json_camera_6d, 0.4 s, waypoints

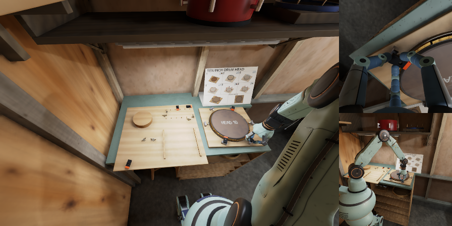R 517 165 708, 0 64 77, -54 -65 54, 22, tips 0 -18 146, 16 9 146, -18 10 146. Base. Head -5 50. Camera 708, 0 -64 -77
{"arm": {"position": [0.517, 0.165, 0.708], "rotation": [-0.843, 0.413, -0.346, -0.538, -0.647, 0.540], "gripper": 0.022, "thumb": [0.000, -0.018, 0.146], "index": [0.016, 0.009, 0.146], "middle": [-0.018, 0.010, 0.146]}, "base": [0.000, 0.000, 0.000], "head": [-0.088, 0.872]}

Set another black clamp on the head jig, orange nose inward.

{"arm": {"position": [0.517, 0.170, 0.716], "rotation": [-0.843, 0.413, -0.346, -0.538, -0.647, 0.540], "gripper": 0.004, "thumb": [0.000, -0.011, 0.142], "index": [0.005, 0.004, 0.142], "middle": [-0.007, 0.004, 0.141]}, "base": [0.000, 0.000, 0.000], "head": [-0.086, 0.872]}
